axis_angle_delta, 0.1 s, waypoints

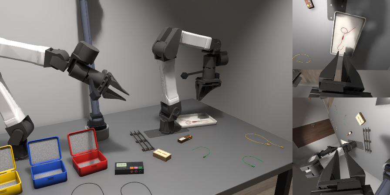R 197 60 234, 7 86 -50, -10 -49 -86, 20. L 26 478 127, 4 0 -100, -99 10 -4, 15. Camera 1061 -219 532, -88 36 -32, 38 92 2

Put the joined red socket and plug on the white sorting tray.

done
